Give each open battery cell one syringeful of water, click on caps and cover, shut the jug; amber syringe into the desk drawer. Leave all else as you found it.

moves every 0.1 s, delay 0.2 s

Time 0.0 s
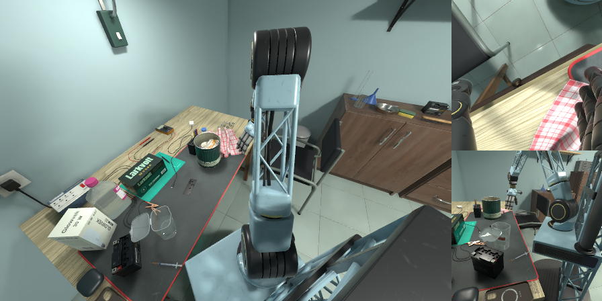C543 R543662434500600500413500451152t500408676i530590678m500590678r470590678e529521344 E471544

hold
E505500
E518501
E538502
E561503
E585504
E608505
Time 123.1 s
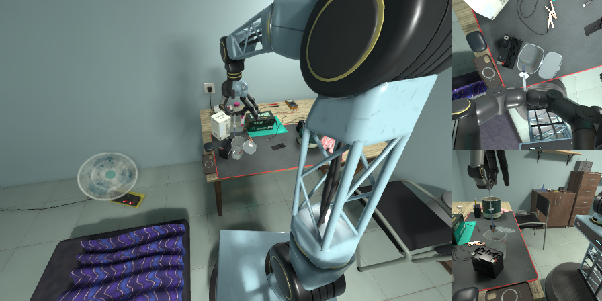C548 R507608405507600500600493493000t500487657i530608669m500509660r470608669e540509299 E502548

R489519498500494500500
R496525499
R499525500
R500520500500500501500
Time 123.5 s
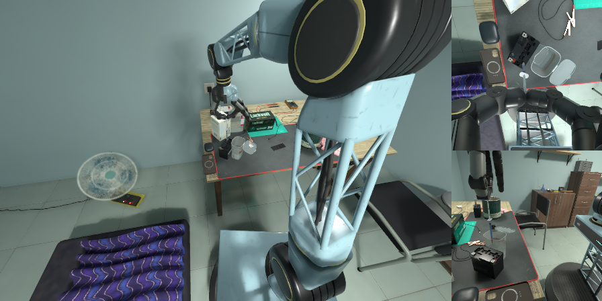C548 R501615405507600501600493505000t500487657i530608669m500509660r470608669e538510302 E502548

R500511500
R501504500
hold
hold
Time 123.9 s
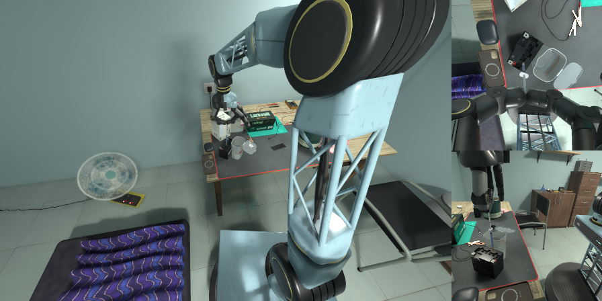C548 R501620405507600501600493505000t500487657i530608669m500509660r470608669e537511304 E502548

hold
R498500499
R496501499
hold
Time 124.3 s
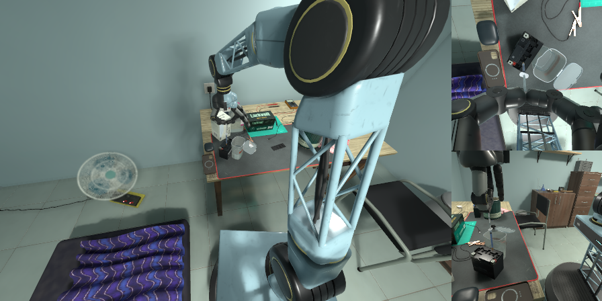C548 R500620405507600501600493505000t500487657i530608669m500509660r470608669e537511304 E502548

hold
hold
R500501499
R500503499
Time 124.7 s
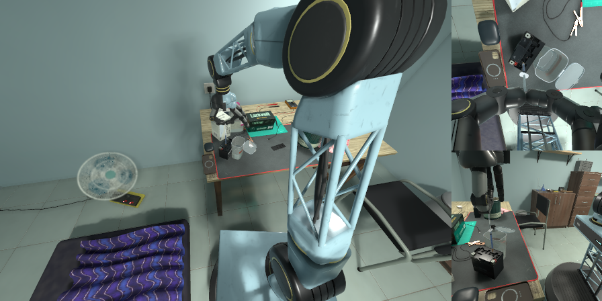C548 R500621405507600501600493505000t500487657i530608669m500509660r470608669e537511304 E502548

R500505499
R500505500
R500505500
R500504500
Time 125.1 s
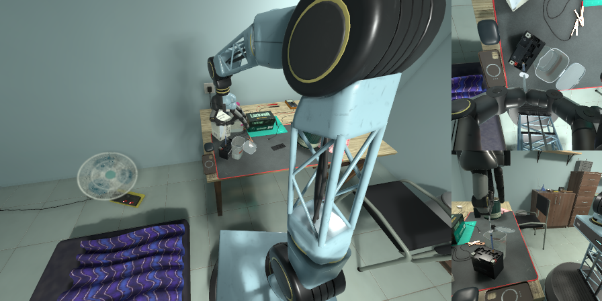C548 R500622404507600501600493505000t500487657i530608669m500509660r470608669e537511304 E502548

hold
hold
hold
R501503500
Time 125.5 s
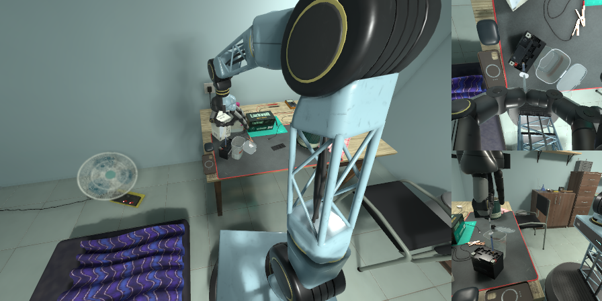C548 R499623404507600501600493505000t500487657i530608669m500509660r470608669e537511304 E502548

R501506500
R500507500
R500507500
R500508500
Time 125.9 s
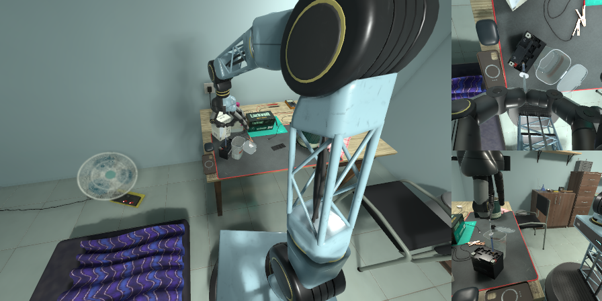C548 R500625404507600501600493505000t500487657i530608669m500509660r470608669e536511305 E502548

R501508500
R500507500
R500507500
R500507500e502501504
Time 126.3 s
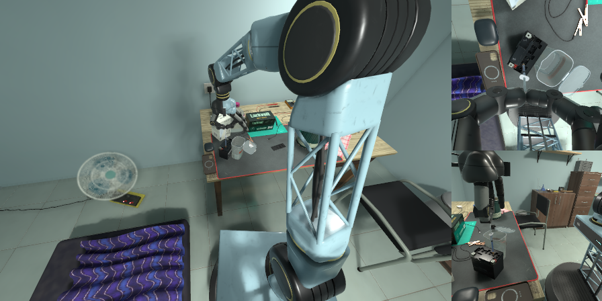C548 R500628404507600501600493505000t500487657i530608669m500509660r470608669e536512306 E502548

R500507500e503501504
R500507500
R500507500
R500507500
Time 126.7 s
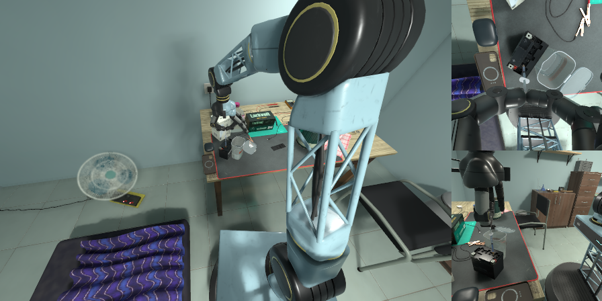C548 R500631404507600501600493505000t500487657i530608669m500509660r470608669e537513308 E502548

R501507500
R500508500
R500508500
R500508500
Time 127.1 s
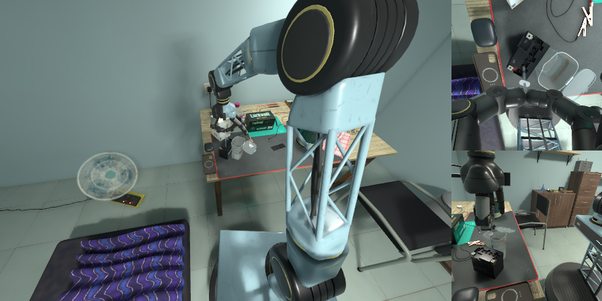C548 R500634404507600501600493505000t500487657i530608669m500509660r470608669e536513309 E502548

R500507500
R500507500
R500506500
R500504500
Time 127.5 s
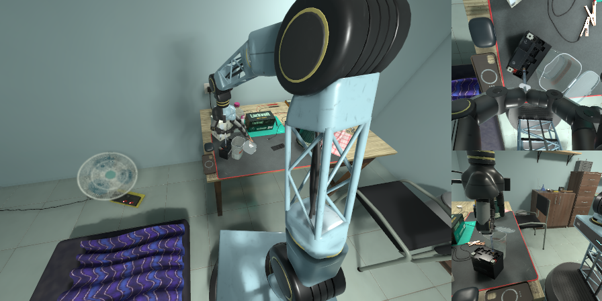C548 R500637404507600501600493505000t500487657i530608669m500509660r470608669e536514310 E502548

hold
hold
hold
R501491499
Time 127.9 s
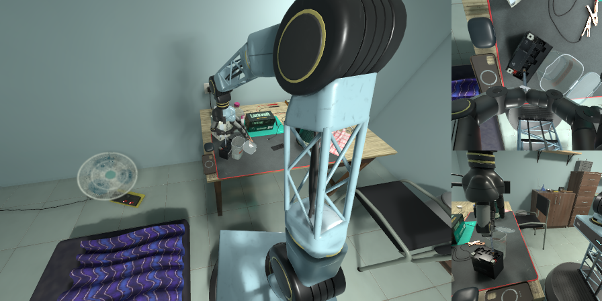C548 R500638404507600501600493505000t500487657i530608669m500509660r470608669e536514310 E502548

R501482499
R501472499
R502469500
R509469501500505500500
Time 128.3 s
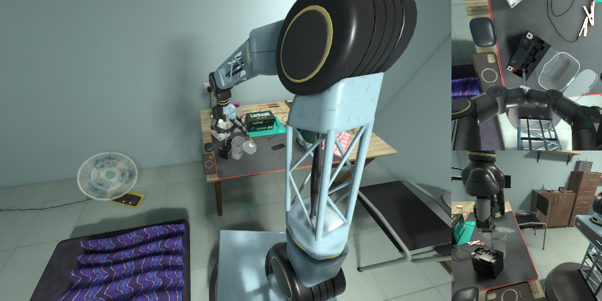C548 R500632404507600501600493505000t500487657i530608669m500509660r470608669e536512308 E502548

R520473501500511500500
R535485503500518501500
R542497503500523501500
R534514504499524497500
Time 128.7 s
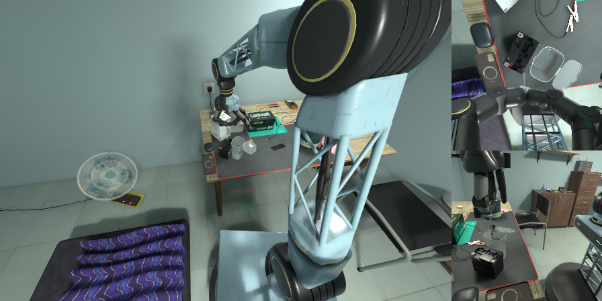C548 R507621405506600501599494491000t500487657i530608669m500509660r470608669e539510303 E502548

R517526505497521492500
R501539506495517487500
R492543507493514483500
R488542506492508481500
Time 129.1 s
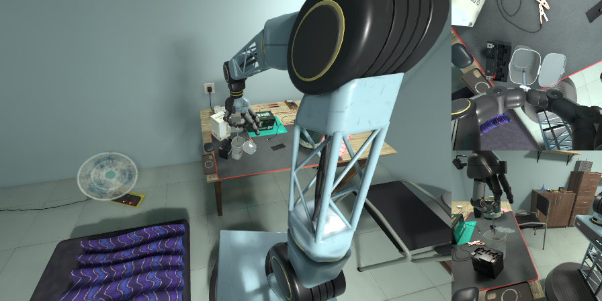C548 R517631406514599494591485462000t500487657i530608669m500509660r470608669e537513310 E502548

R488537505491503480500
R492529503493500484500
R494523503495500488500
R497517502
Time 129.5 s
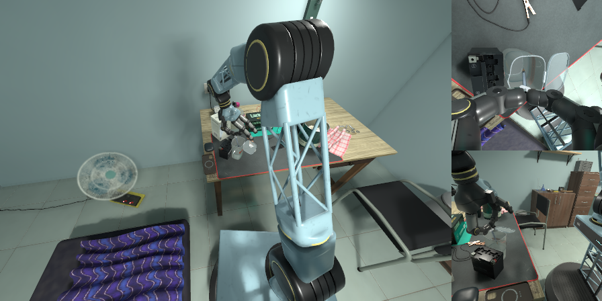C548 R513646408537591481581458459000t500487657i530608669m500509660r470608669e523526326 E502548

R497514501499500498500
R498508501
R499503500500499500500
hold
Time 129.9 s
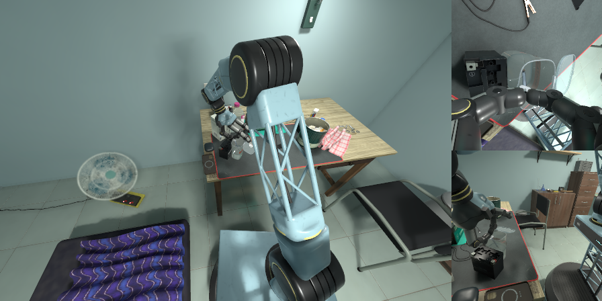C548 R512651409542588479579453460000t500487657i530608669m500509660r470608669e519530331 E502548

hold
hold
R499500500
R498500501
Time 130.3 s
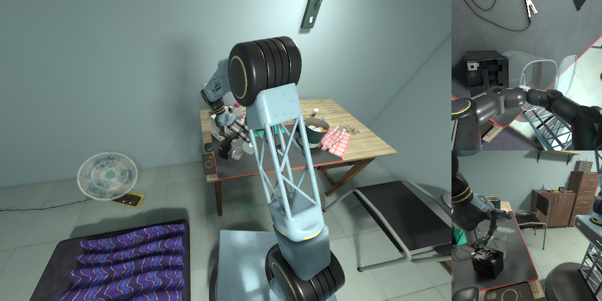C548 R512651409542588479579453460000t500487657i530608669m500509660r470608669e519530330 E502548

R497500502
R497500502e502502504
R496499502
R497499502
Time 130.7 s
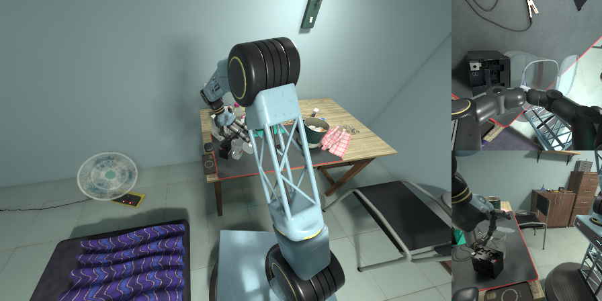C548 R511651409542588479579453460000t500487657i530608669m500509660r470608669e519531331 E502548

R500500500
hold
hold
hold
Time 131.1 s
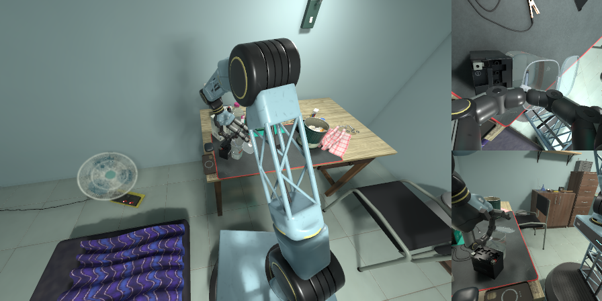C548 R510651409542588479579453460000t500487657i530608669m500508660r470608669e519531331 E502548

hold
hold
R499498501
R498495501
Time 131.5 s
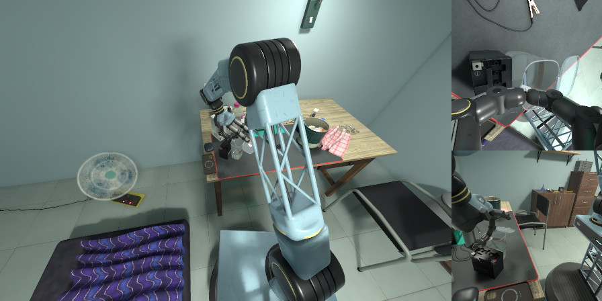C548 R510651409542588479579453460000t500487657i530608669m500508660r470608669e519531331 E502548

R497494502500501500500
R496494502
R496495502
R496494501
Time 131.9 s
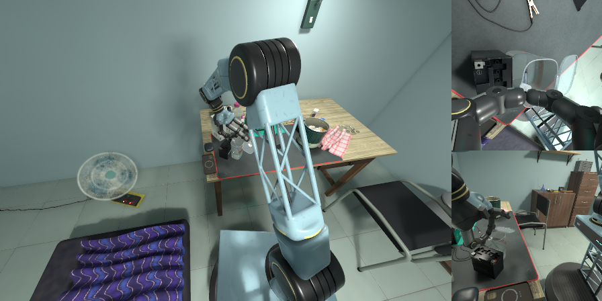C548 R509649410542588479578453460000t500487657i530608669m500508660r470608669e519531331 E502548

R496494502
R497494502
R497495502
R497495501
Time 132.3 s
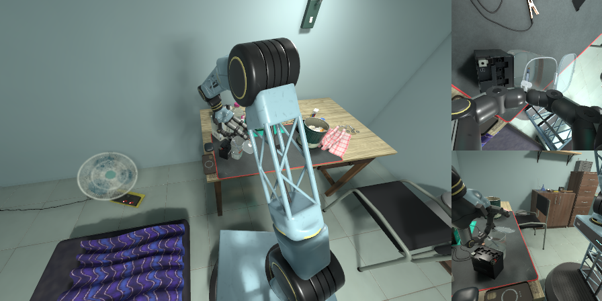C548 R508647411542588479578453460000t500487658i530608669m500508659r470608669e518531331 E502548

R496495502
R496494502
R496494502
R497494502
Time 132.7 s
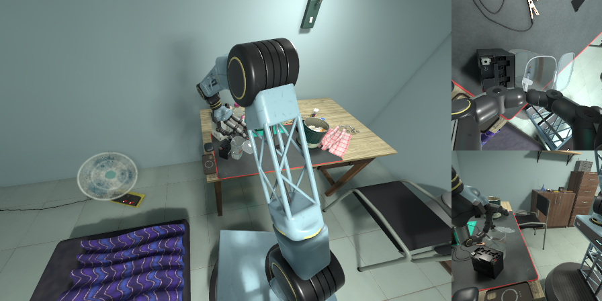C548 R507645411542588479578453460000t500487658i530608669m500508659r470608669e518531331 E502548

R497495502
R497495502
R496494501
R496494502
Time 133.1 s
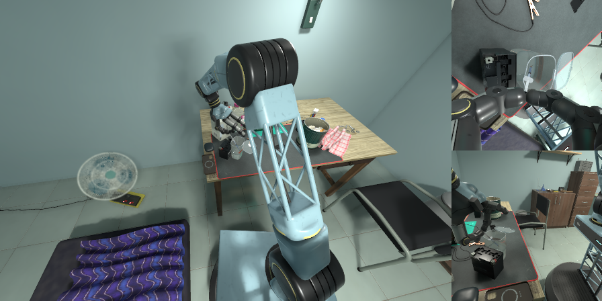C548 R505643412542588479578453460000t500487658i530608669m500508659r470608669e517531331 E502548

R497494502
R497495502
R497495502e503501503
R496495501499500500500e506501504
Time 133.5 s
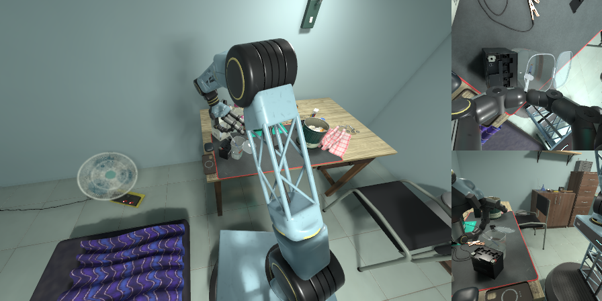C548 R504641413542588479578453460000t500487658i530608669m500508659r470608669e517531331 E502548

R498496501
R499497500500500501500
R504496498501500502500
R510491495502500503500
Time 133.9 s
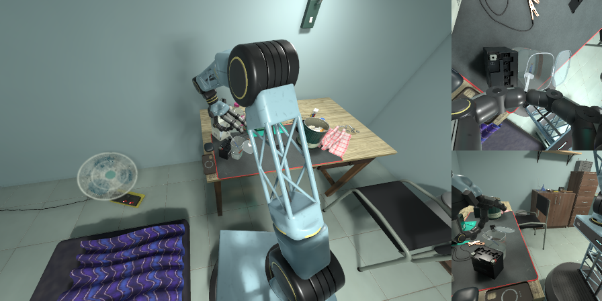C548 R503639413542588478579453460000t500487658i530608669m500508659r470608669e519531332 E502548

R514480493503500506500
R515470492504500509500
R516462493506500512500
R517460492506500514500
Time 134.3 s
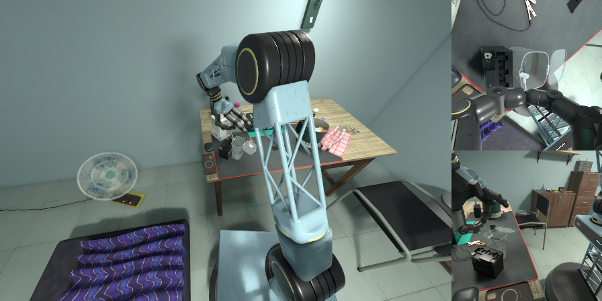C548 R507632411535592482582461458000t500487657i530608669m500509660r470608669e525524325 E502548

R517460491506496514500
R517462491506491514500
R515465492506486514500
R511469492505484513500
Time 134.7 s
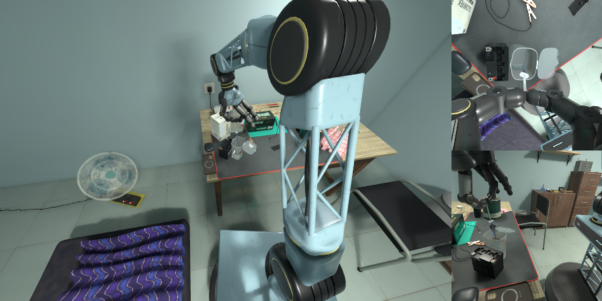C548 R513617408518598492590481461000t500487657i530608669m500509660r470608669e536513309 E502548

R494480491503482509500
R475491490501481505500
R462500489500481501500
R462503490499482500500
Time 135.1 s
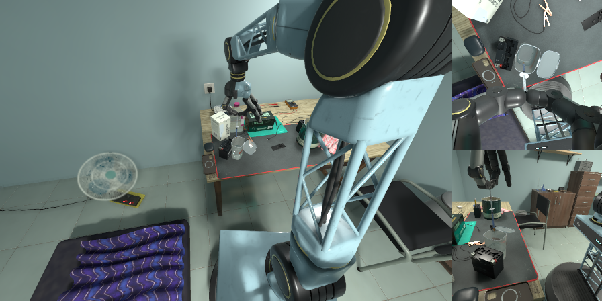C548 R511608404505600500599495484000t500487657i530608669m500509660r470608669e542508298 E502548

R472508492499486500500
R483514496500492500500
R493521498500497501500
R497523499
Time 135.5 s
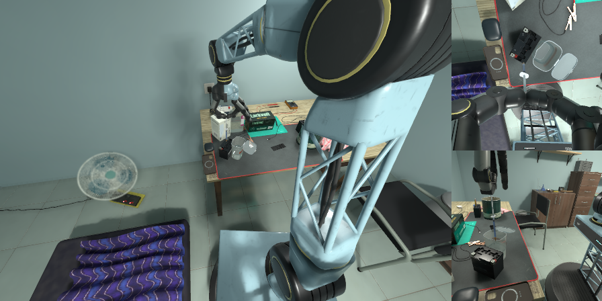C548 R500611401505600500600495504000t500487657i530608669m500509660r470608669e539509299 E502548

R501523500
R501518500
R500510500
hold
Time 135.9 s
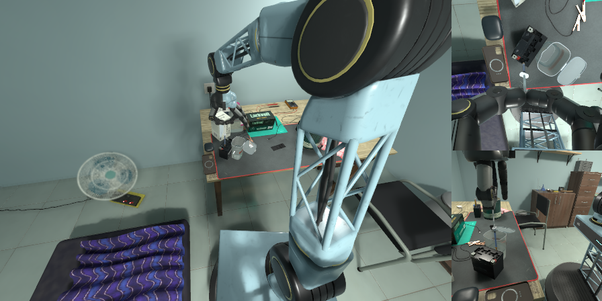C548 R499620401504600500600496505000t500487657i530608669m500509660r470608669e539510301 E502548

hold
hold
R500502499
R500504499
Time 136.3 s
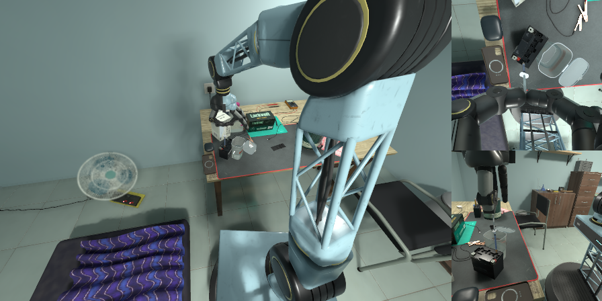C548 R499621401504600500600496505000t500487657i530608669m500509660r470608669e539510302 E502548

R500505500
R500504500
R500505500
R500504500
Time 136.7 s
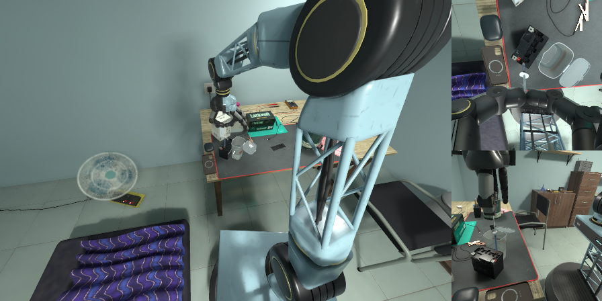C548 R499622401504600500600496505000t500487657i530608669m500509660r470608669e538510302 E502548

R500503500
hold
hold
hold
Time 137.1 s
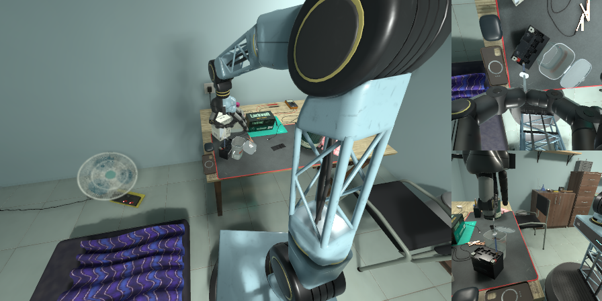C548 R499624401504600500600496505000t500487657i530608669m500509660r470608669e538510302 E502548

R500503500
R500506500
R500508500
R500507500
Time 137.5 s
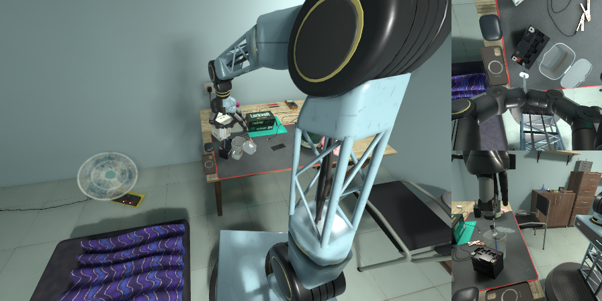C548 R499625401504600500600496505000t500487657i530608669m500509660r470608669e538510303 E502548

R500507500
R500507500
R500507500
R500507500
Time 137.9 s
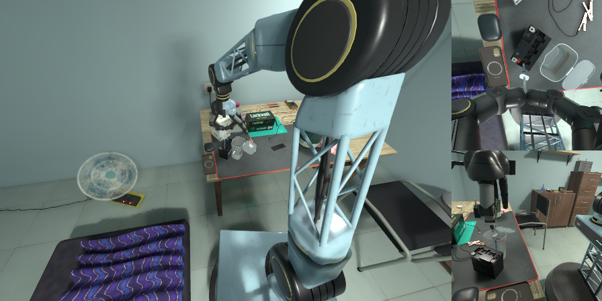C548 R499628401504600500600496505000t500487657i530608669m500509660r470608669e538511304 E502548

R500507500
R501507500
R501507500
R500508500
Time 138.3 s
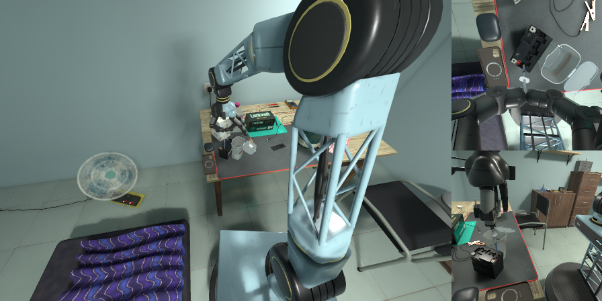C548 R499631401504600500600496505000t500487657i530608669m500509660r470608669e537511305 E502548

R500508500
R500507500
R500507500
R500507500
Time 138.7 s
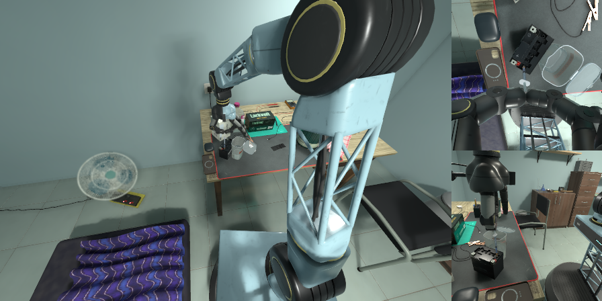C548 R499634401504600500600496505000t500487657i530608669m500509660r470608669e537512306 E502548

R500507500
R500507500
R500507500
R500507500
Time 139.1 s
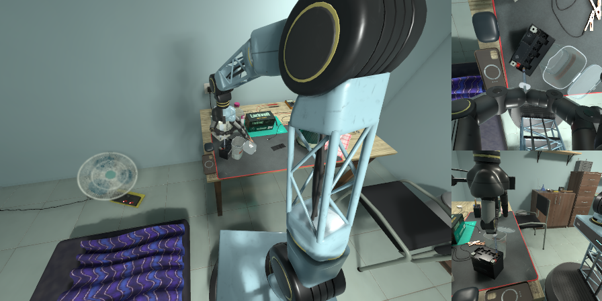C548 R499637401504600500600496505000t500487657i530608669m500509660r470608669e537512307 E502548

hold
hold
hold
R500492499
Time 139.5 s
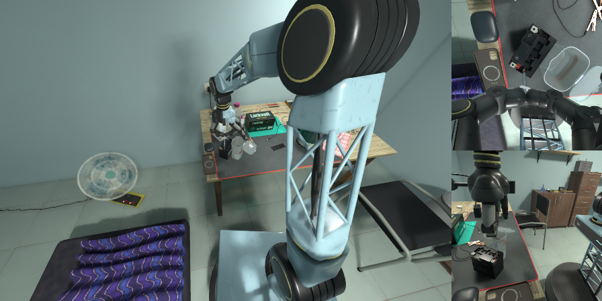C548 R499638401504600500600496505000t500487657i530608669m500509660r470608669e536513308 E502548

R500482499500499500500
R500472500
R501467500
R503459500
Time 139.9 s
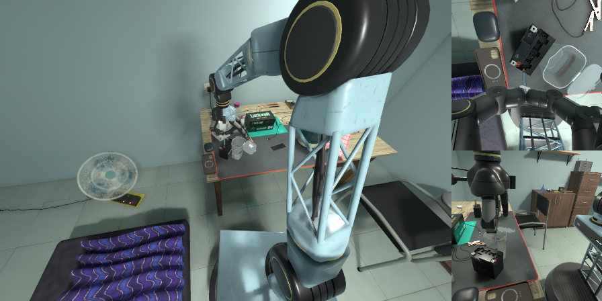C548 R499632401504600500600496505000t500487657i530608669m500509660r470608669e537511305 E502548

R508454499
R523458498499502500500
R539470497499504500500
R552485496497509500500
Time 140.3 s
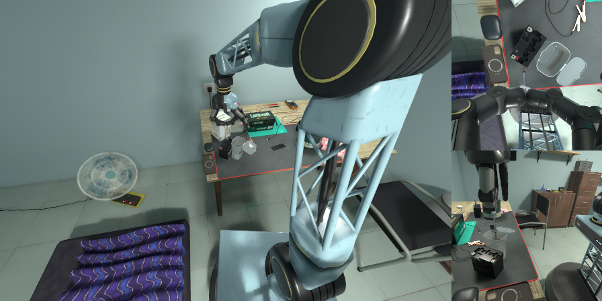C548 R502615401504600500600496505000t500487657i530608669m500509660r470608669e540508298 E502548

R555496495496513500500
R556506496495517500500
R557510496495519500500
R557514495495520500500
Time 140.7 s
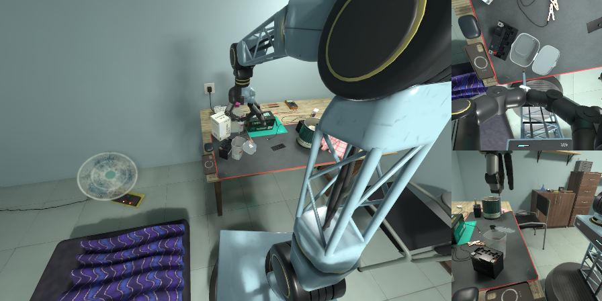C548 R524612399503600495599496488000t500487657i530608669m500509660r470608669e545507294 E502548

R555516495495521501500e514502507
R554518496495521501500
R555519496495521502500
R554521496496521502500
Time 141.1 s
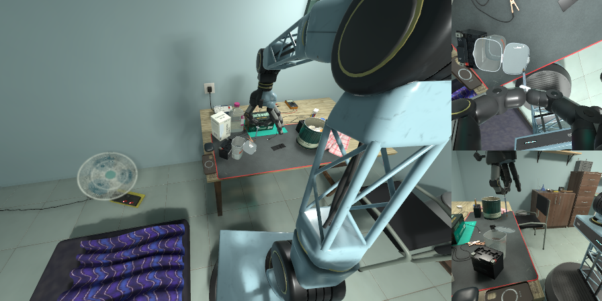C548 R546618397499599488592496460000t500487657i530608669m500509660r470608669e550507297 E502548

R554522495496521502500
R554523495496521502500
R553524496496521503500
R552524496497521503500
